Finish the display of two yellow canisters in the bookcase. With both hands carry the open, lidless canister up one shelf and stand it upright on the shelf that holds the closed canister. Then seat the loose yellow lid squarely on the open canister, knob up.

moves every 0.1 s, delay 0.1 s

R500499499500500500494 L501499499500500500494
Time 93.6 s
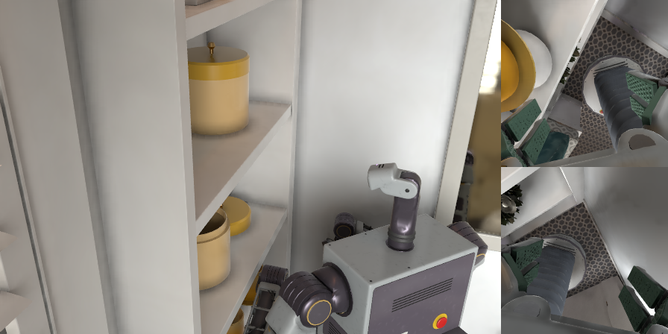C526 R583794625501600500589500545112e673772599 L521801561501600500589499546112e494778471

R492495490501498505500e504496504 L505501507504498499500e496498502
R480489477501495512490e511488510 L512505518510494498487e494497502
R471484468502494516500e514482515 L516507525514492498500e501500499
R468481465502493518494e509487511 L517506527516491497492e510504496
R468477466502492518500 L516505526517491496500
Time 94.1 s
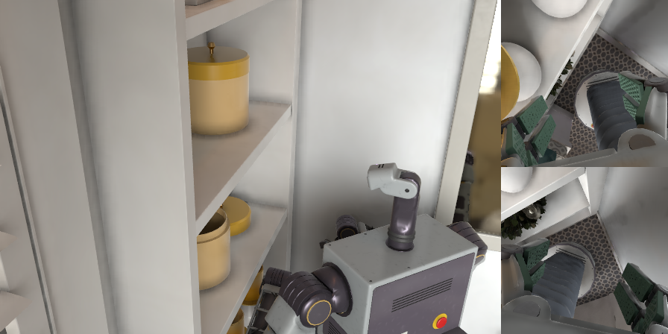C526 R574790615484599501585513551098e677767603 L526803570502599515585490552097e493778471

R469475467502491516494 L514504525517492496493
R470471470502490515500 L512503522518492496500
R471468473503490513495 L510502520519492496493
R472466476503490512500 L508501516519493496500
R473465478503490511495 L507500513518494495494
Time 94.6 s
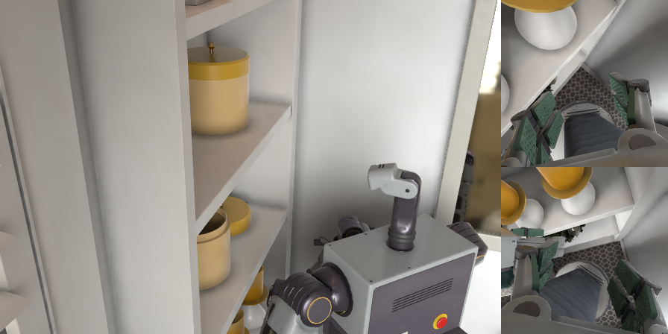C526 R558776599458591500568532566083e673769603 L532806582505589545575467558078e501780464

R476464479504489510500 L505499509518495495500
R477462480504489509495 L504497507519495495494
R477462481504490509500 L503495504519495494500
R477461481505490509496 L503494502519496494496
R478461480505489509500 L501492500519497494500
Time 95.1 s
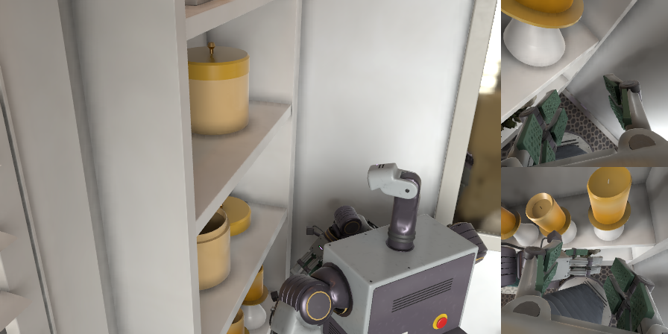C526 R545756589443582497548537579070e658768607 L535805587507569572565442550063e507776449

R479461480505489509496 L501490498519497493500
R480460481505490509500 L500488496518497493500
R481460482505490509496 L500486494518498493500
R481459482505489509500 L499484493518499493500
R481458482506489509500 L498482492518500492500
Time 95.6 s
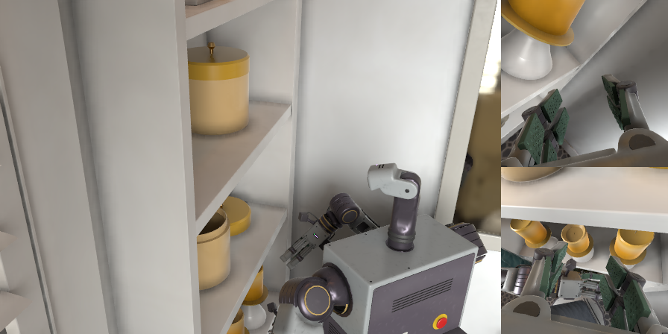C526 R533736579432573492526534590059e641763612 L534799585510541591554421529061e513768435

R482458482506489509497 L498480492517500492500
R482458482505489509495 L498479491517500492500
R482457483505489509500 L497478490517501491500
R483457482506489509500 L497477489517502491500
R483458482506490509500 L496477490517502492500
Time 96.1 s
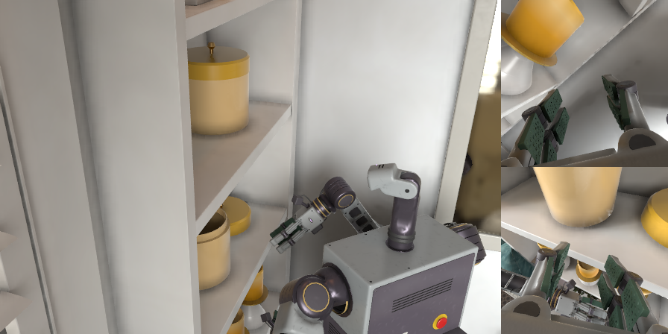C526 R523714570424563484502527596054e623753615 L532789580515509598541409502061e512760427

R483458482506490509496 L497478490517502492500
R484459483506490509500 L497478490517503492500
R484459483505489509500 L496479489517503491500
R484459483505489509500 L496479489517503492500e495502504
R484459482506490509496 L496480489517504492500e496504505
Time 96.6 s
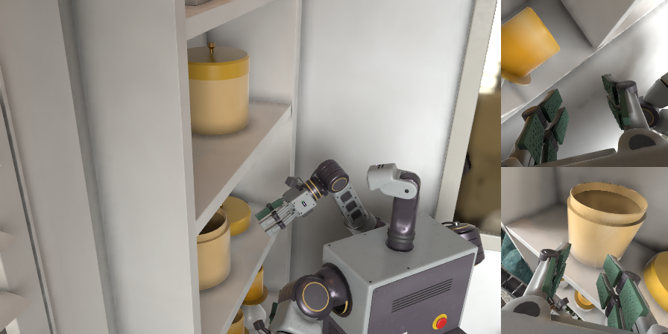C526 R512692560419552474479515597050e608741616 L529778574518476595525408472061e506756426

R485460483506490509500 L496480489516504492500
R486461483505490508500 L496482488516504493500
R488466486504492507500 L497485490514503494500
R491473489503494506500 L498488493511503495500
R496483493502496504500e491493495 L500492495507502497500
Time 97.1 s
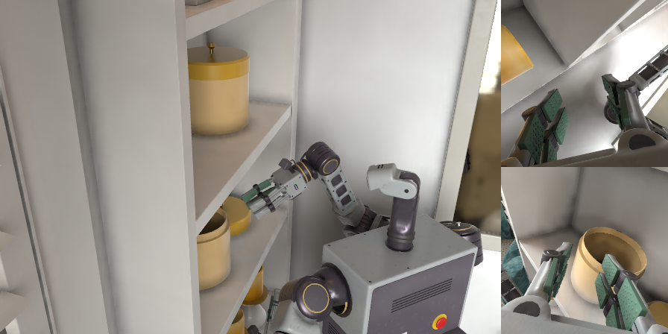C526 R504673552417544465462502592046e596728613 L527769569519448583511417446061e504758429

R500492497e495500496 L501495498
hold
R502499499500500501500
hold
hold
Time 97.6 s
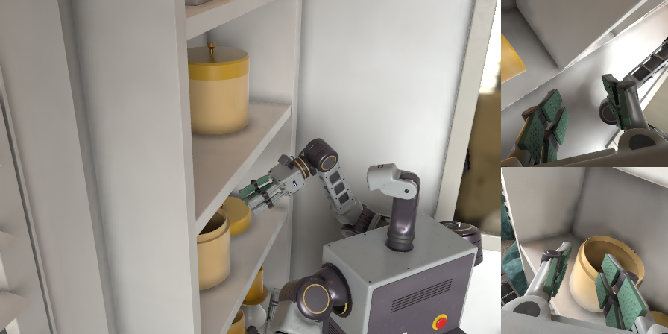C526 R503670551417542463459500591046e594726612 L526768568519444581509419442061e504760430

hold
R503498499 L503498499
L503497499
hold
R503498499
hold
R500499499500499500494 L501498499501500500500
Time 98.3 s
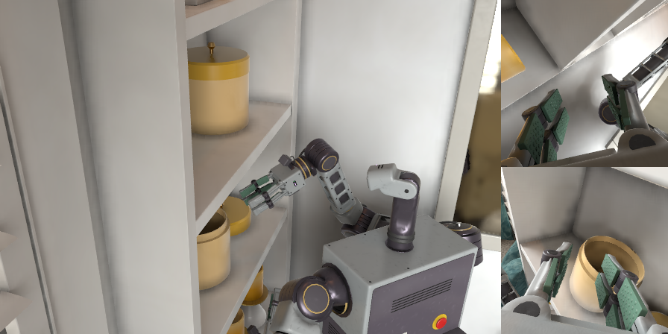C526 R503670551417542463459500591046e594726612 L527767568519445581509419442061e504759430

R489504497498496503500 L500493495506502497500
R477509494496493506500e503514497 L498487492511503495500
R466514491495491509500e504515497 L496483489515504493500
R462516489495490509500e499515492 L496481488517505493500
R463517486496492507500e496508493 L497481488517505493500
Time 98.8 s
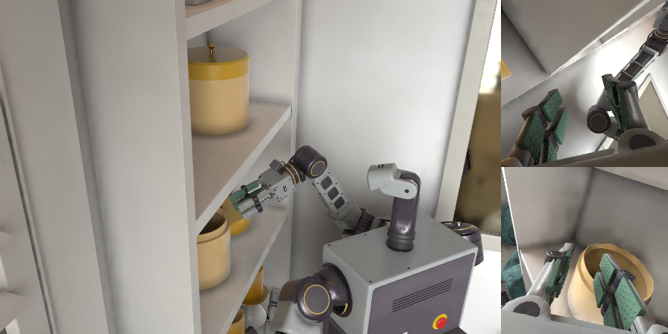C526 R494674549418534454451501587040e595730610 L525763565518432571502428431061e504762432

R466515483498495505500e494501494 L497479487517505493500
R472514482499498503500e492495495 L497480486518505493500
R478511483e494489499 L498480487517505493500
R482509486500500501500e495487501 L498480487517505493500
R487506490500500501460e496488501 L497480487517506493500
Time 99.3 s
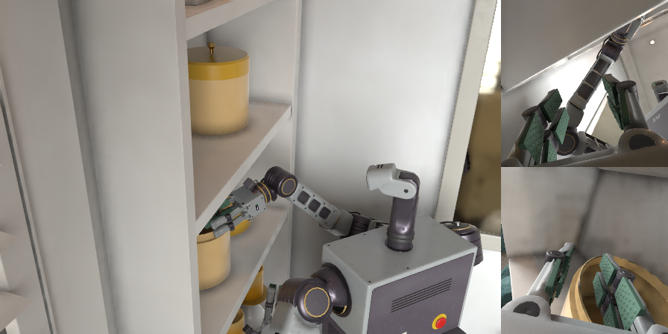C526 R476683540420526446444501583040e591730607 L523754558513412545487453413061e505768439

R494504494e498494501 L497482487517506493500
L498482487517505493500
L498483487517505494500
R503498498 L499485488516505495500
L499489489513503496500
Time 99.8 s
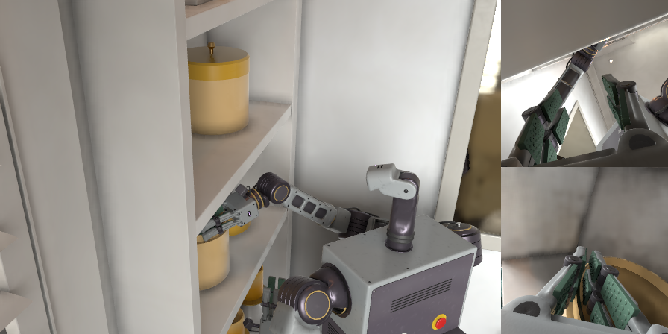C526 R472685538420526446444500583008e590727608 L521744552505401515473485405061e508775447

L500492492509502497500
L501495495505501498500
hold
hold
hold
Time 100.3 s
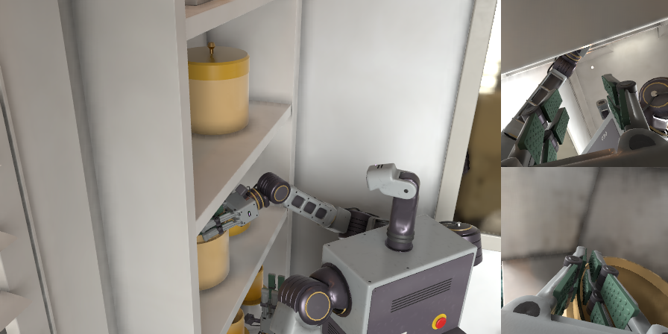C526 R472685538420526446444501583008e590727608 L520741549500400500469500405061e509777451

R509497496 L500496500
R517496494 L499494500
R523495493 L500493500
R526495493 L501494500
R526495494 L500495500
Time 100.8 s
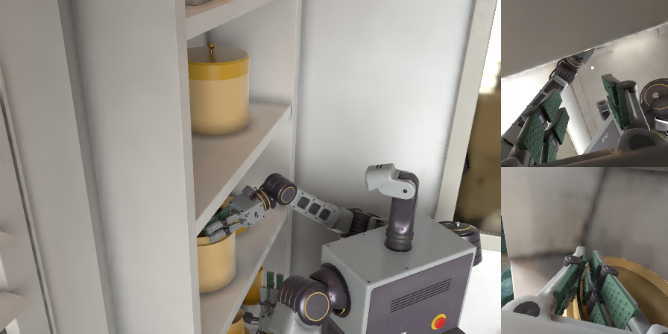C526 R477685536420526446444501583008e592728610 L519740549500400500470500405061e509777450

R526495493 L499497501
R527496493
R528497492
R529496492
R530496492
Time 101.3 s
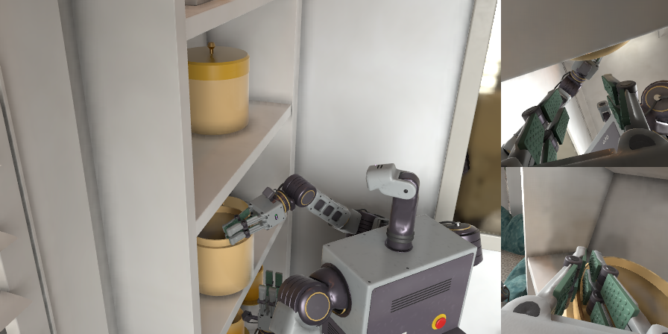C526 R491684533420526446444501583008e598731613 L518739549500400500470500405061e508777451

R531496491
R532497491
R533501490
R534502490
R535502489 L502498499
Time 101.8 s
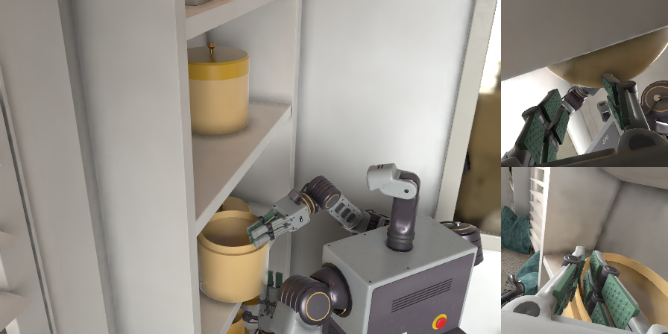C526 R508683528420525446444500583010e603733616 L518739549500400500470500405061e508777451

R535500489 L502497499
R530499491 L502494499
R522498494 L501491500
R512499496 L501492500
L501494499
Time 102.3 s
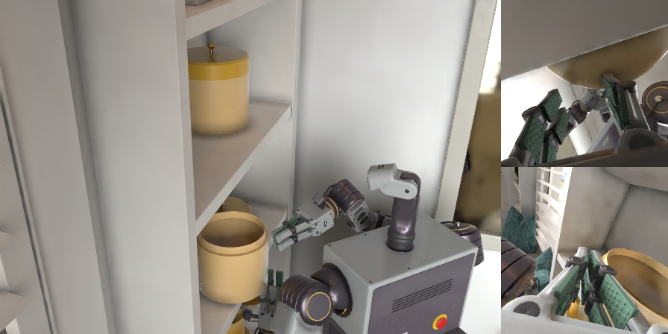C526 R522684524420526446444500583000e608734619 L518737549500400500470500405061e508777451

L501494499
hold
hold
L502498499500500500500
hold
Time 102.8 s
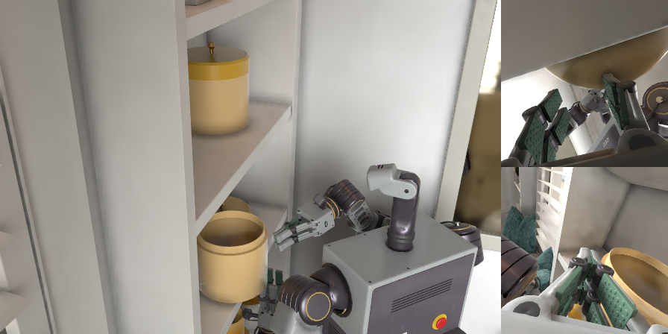C526 R522684524420526446444500583000e608734619 L518737549499400500470500405061e508777450

hold
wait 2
R502498500500500500540 L502498500
R500495503502497498500 L502501500
R499492506504494496500 L502504499500500501518
R497489508505491494500 L500503497
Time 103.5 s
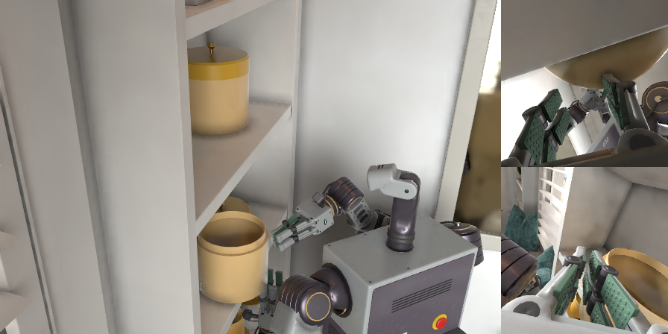C526 R521683525422529444442500581016e608733619 L518737549499400499470501405061e508777451

R496487509505490494500 L498500495499501501500
R496487510506490494500 L496498493499501501500
R495489510506490494500 L494498490
R494491510506490494500 L494498488
R493493509506489495500 L493498488
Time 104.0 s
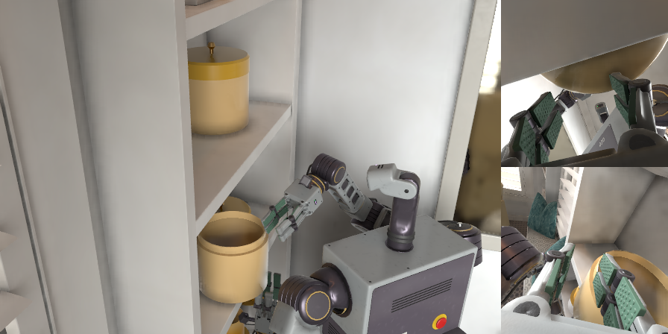C526 R518678531437543435428500569040e604724620 L516738546500400500469499405080e506775448

R492495509506489495500 L494498489
R491498508506490495500 L496498492
R489502506506490496500 L499498495
R488506503505491497500
R489512497503494498500
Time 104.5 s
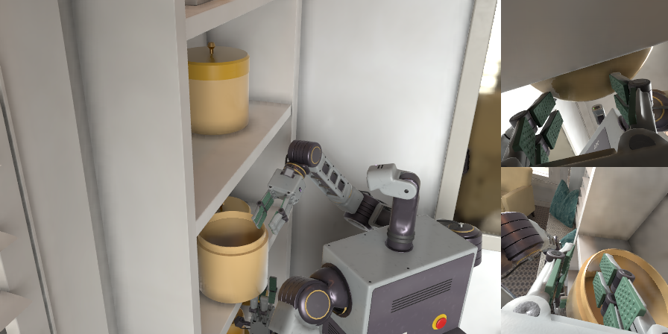C526 R512677535455555429415500553040e597716617 L513738541500400500469499405080e504771444

R491517492502497499500
R495516490
R497512491
R500506495
R501501498
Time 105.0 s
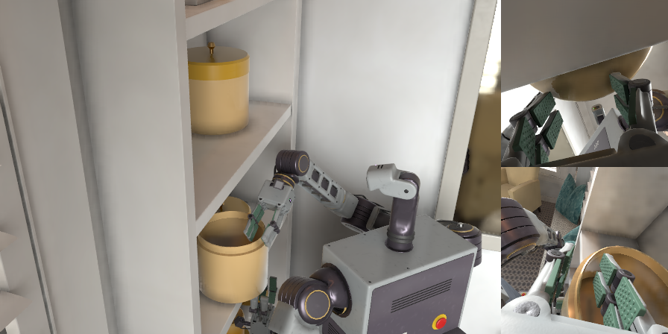C526 R507685532459557429413500550040e594718614 L513738541500400500469500405080e504771444

hold
R502499499500500500460
R502499499
hold
hold
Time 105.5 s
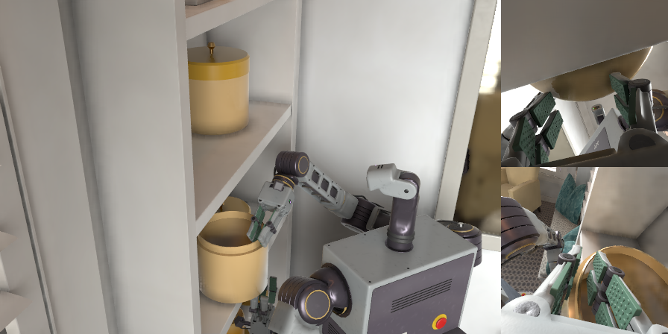C526 R507686532459557429413500550010e594718614 L513738541500400500469500405080e504771444

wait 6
R503498499
hold
hold
R508497497 L502498500
R514497495 L501497500
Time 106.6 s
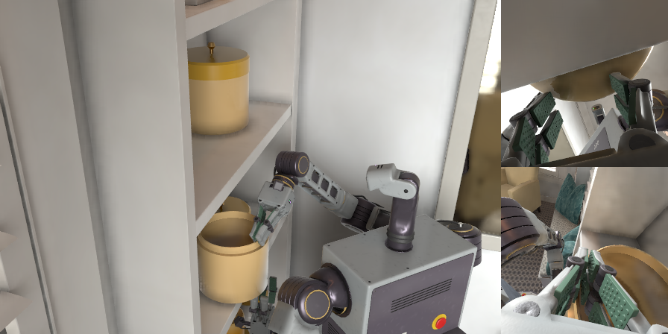C526 R507686532459557429413500550004e594718614 L513738541500400500469500405080e504771444

R518496494 L502497499
R519496494
R519497494
R519497494
R519497494
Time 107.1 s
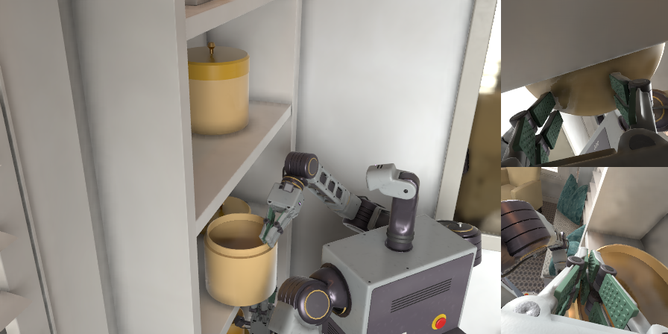C526 R515685529459557429413500550004e596720615 L513737541500400500469500405080e504771444

R520497493 L501498500
R521497493
R522497493
R521497493
R518497494 L502498499
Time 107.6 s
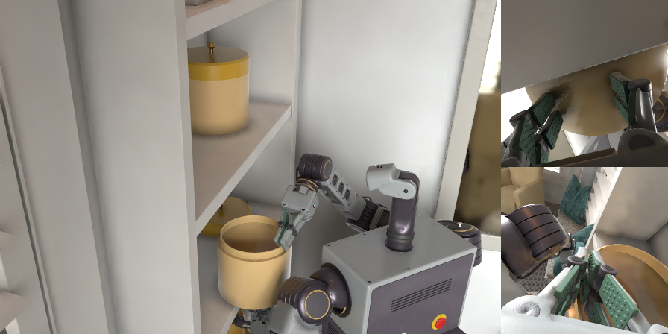C526 R524685526459557429413500550004e599721617 L512737542500400500469500405080e504771444

R511497496 L502496499
L502494499
L501494500
L501494500
hold
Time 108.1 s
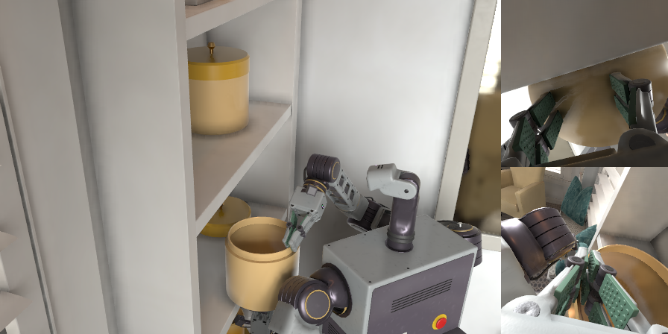C526 R528685524459557429413500550004e600722618 L513736541500400500469500405080e503771444

hold
hold
R503497500 L502494499
R503491500e501492501 L502488499e500492500
R502486499e501485501 L502482499e500486501
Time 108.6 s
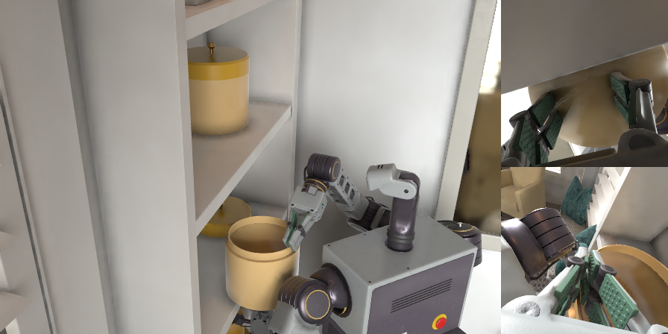C526 R528685524459557429413500550004e600721618 L513736542500400500469500405080e503771444

R502484499e501484501 L502481499e500484501
L502489499e499491501
R502498500
R502500500
L502495500
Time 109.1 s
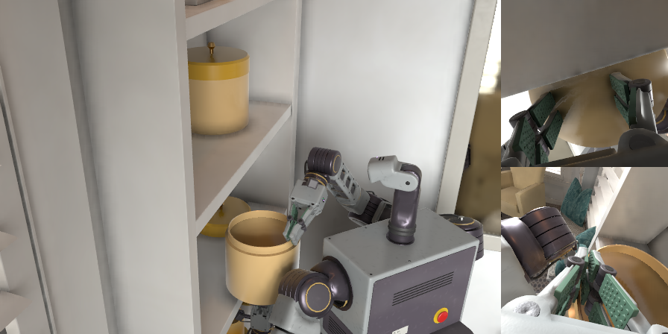C526 R528680524459557429413500550003e601716618 L513731541500400500469500405080e504766444

hold
R503498499
R507493499 L506490499
R511487500 L511484499
R517478501 L517475500500499501500
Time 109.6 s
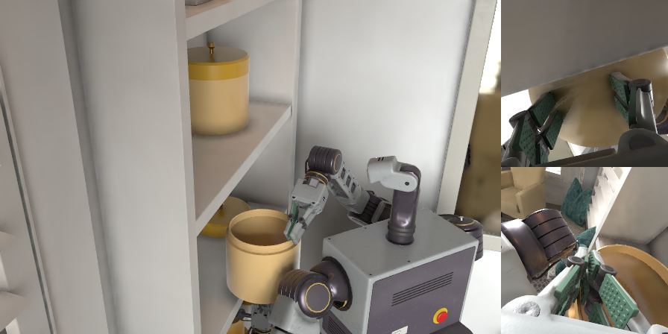C526 R529678525459557429413500550003e600716618 L514729542500400500469500405080e504766444

R522471503500499500500 L521468502500498501500
R525466506500498500500 L524463505500498501500
R525464510500497500500 L524461509500497501500
R525463514500497500500 L523461512500497501500
R524463516500496500500 L523460514500496501500e512515518
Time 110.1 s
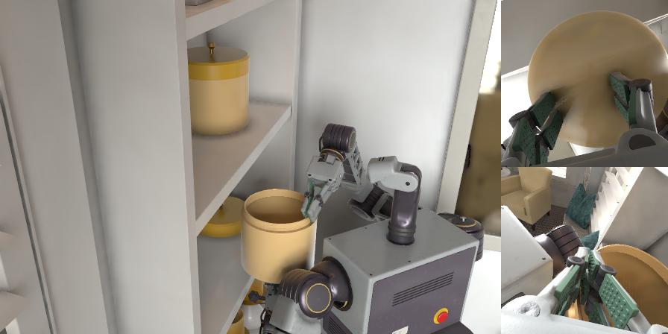C526 R540662528462557427412500547004e600708620 L524713545500400500473500404080e506768445

R525463516500496500500 L523461514500496501500
R526464515500496501500 L524461513500496501500
R525463513500497501500 L523461512500497501500
R523461512500498500500 L522459512500498501500
R519459513 L519457513
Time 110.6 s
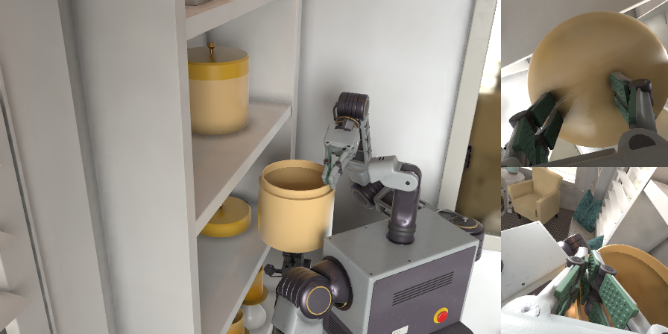C526 R553643537467557425409500541003e601697621 L535694553500400500479500402080e513776456

R515458514 L516457515e512515539
R512458515500501501500 L513456517500501501500
R510458516500503501500 L511456518500503501500
R507458515500504501500 L510457518499504501500
R506457513500505501500 L509455516499505501500
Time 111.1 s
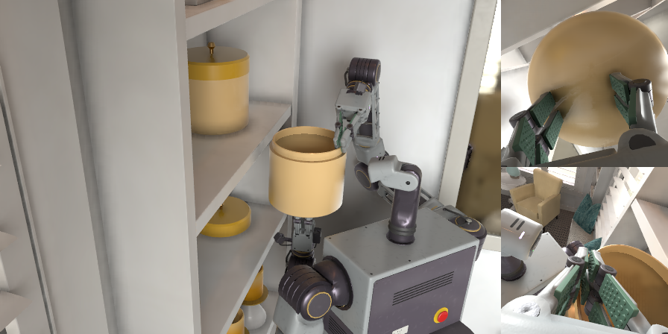C526 R559621546465558426410500543004e603680620 L542672562500400500477500403080e518784478

R505456509500506501500 L509454513500506501500
R504456505500506501500 L508454510500506500500e511499553
R502454501500506501500 L507453506500506500500e513496552
R501454498499506501500 L505452503499506501500e511493550
R498456496499506501500 L501454501499506501500
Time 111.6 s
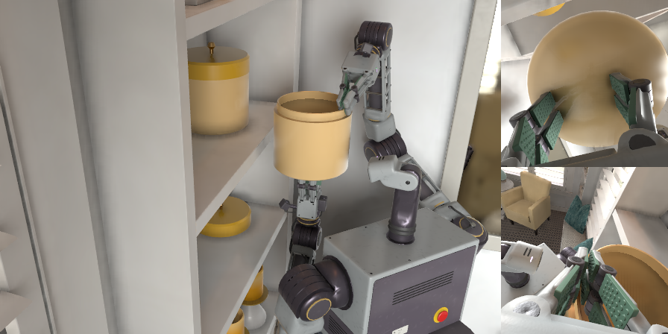C526 R560598551458558430415501552003e608660615 L545649568500400500467500406080e523784505

R495460495500504501500 L498458500500504501500
R493468496500502501500 L495467499500502500500
R492477497 L493476498
R494487498 L495486499
L499493499
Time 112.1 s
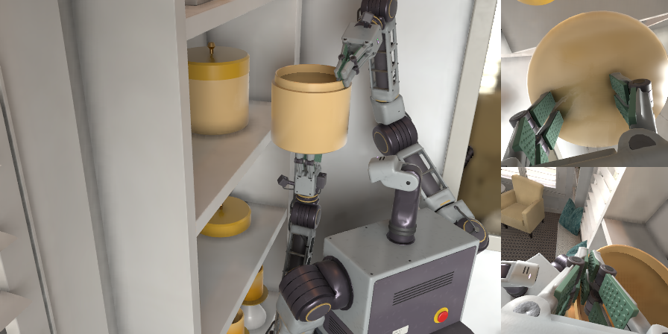C526 R557581550454558432417500556003e610643604 L543632568500400500462500407080e527779524

hold
hold
R496498498499499501500 L496496499499499501500
R488499498499498501500 L488497498499498501500
R480500497500497501500e497498496 L480498497500497501500
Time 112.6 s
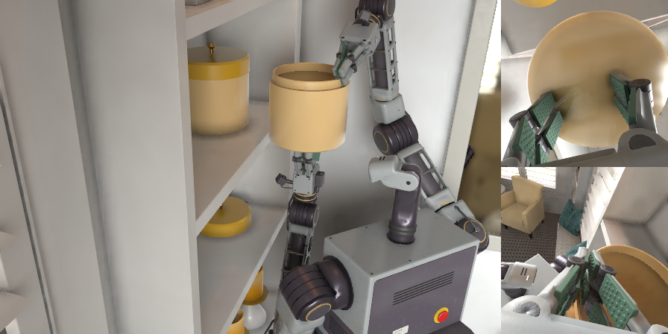C526 R555581550455558432417500556004e610642602 L541632568500400500463500407080e526779525

R476501497e500496496 L475498496
R476501497500498501500e496497494 L475498496500497501500
R478502497500497501500e491500492 L477499496
R480502497e491500492 L479500495499497500500
R482504497500498501500e495500495 L482501495
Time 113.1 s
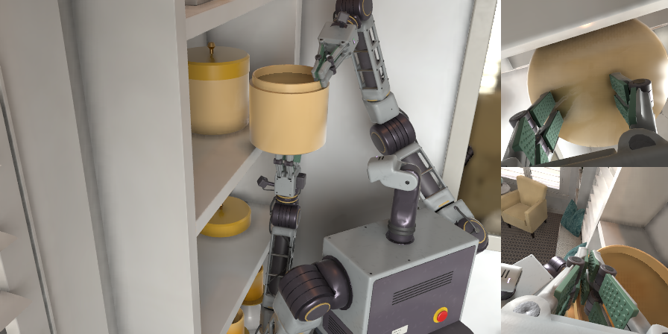C526 R542582549458558430414501551004e607640598 L527633567500400499467500406080e518779521

R486506497e500502499 L486503497500498501500
R491507498 L490504498
R496506499 L495503498
R499504500 L500501499
R502503499 L502500499
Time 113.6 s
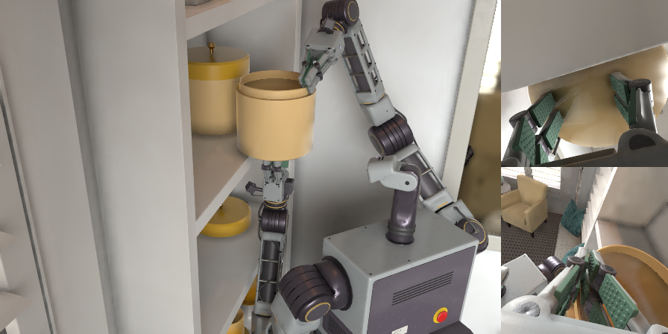C526 R535586549459558429413500550003e606640597 L520637566500400500469500405080e514780514

R503502499 L503499498
L503499499
hold
R500500500
hold
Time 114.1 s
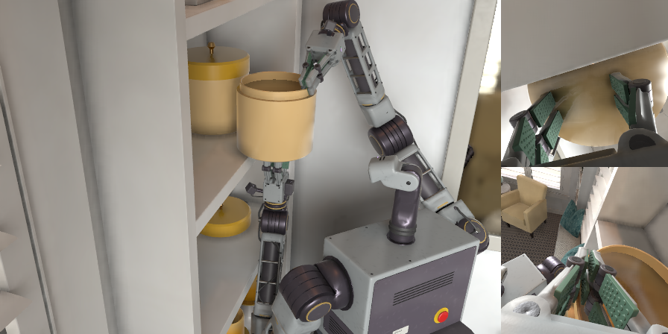C526 R536586548459557429413500550003e606642599 L521638566500400500469500405080e513780513

R501500500500500500500
R502499499 L501498499
R502498499500500500530 L501497499
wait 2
R504498498
hold
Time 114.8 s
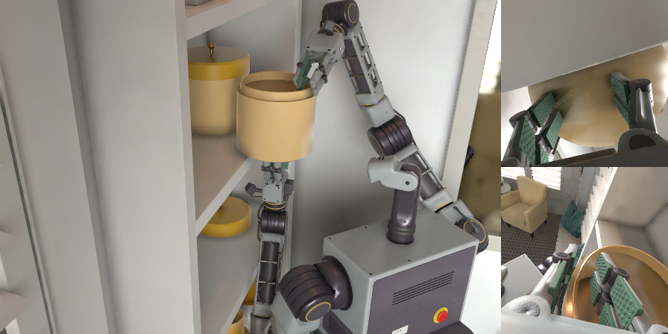C526 R536586549459557429413500550037e606641598 L520638566501400500469500405080e513780513

hold
R503497499
R505490502
R507482507500501500504
R510480514501503500500
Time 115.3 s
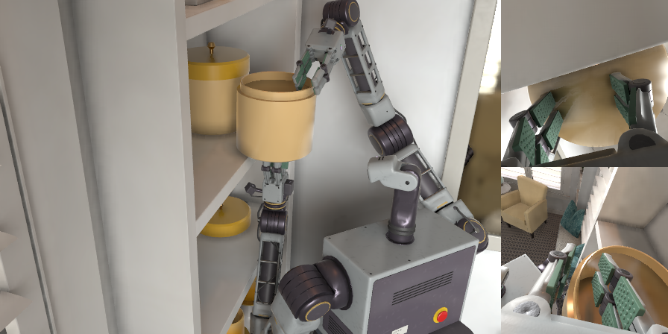C526 R536585549459557429413500550036e606640597 L520638566501400500469500405080e513780513

R511484521502506499511
R512490526502510499500
R512495530502512499506
R513499532502513498500
R513501533502513498508
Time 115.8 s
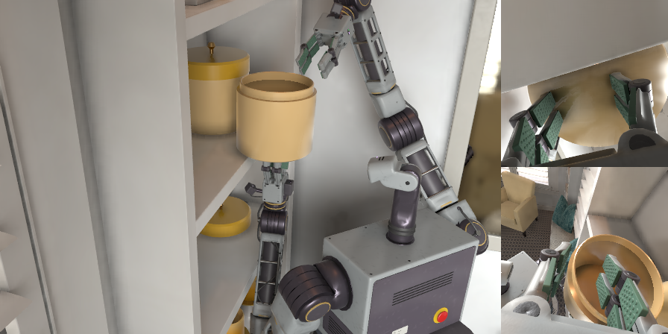C526 R541578561451560436421500561054e612634595 L520638566501400500469500405080e513780513

R513503532502514498500
R513507532503514497508e519503516
R511516526504513496500e519508520
R509526519505512495505
R505533508505509494500
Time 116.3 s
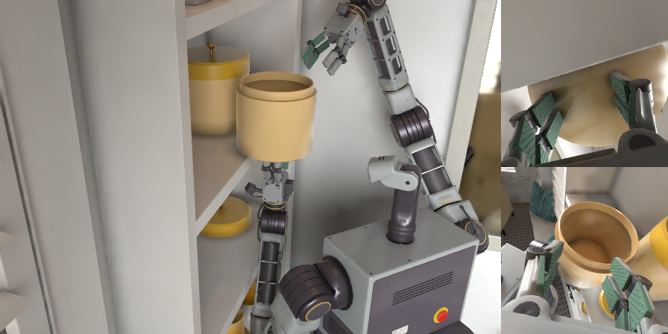C526 R546582578441565453438501579069e622636603 L520638566501400499469500405080e513780513

R502535498504506494500e509517520
R501530493504503494500e508513514
R501522494503502495500
R501511496
R502503498501500499503
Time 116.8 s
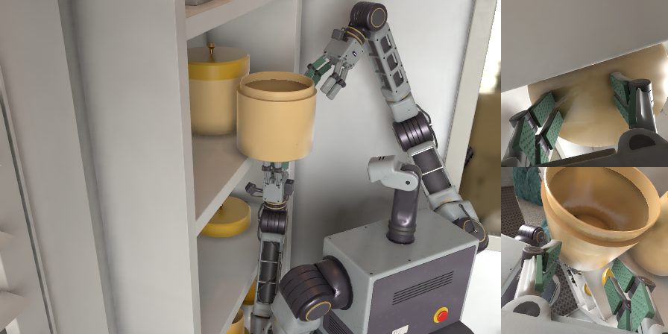C526 R547599579443574465447500585074e626643613 L520638566501400500469500405080e513780513

R502499499500500500500
hold
hold
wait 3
R501499497
hold
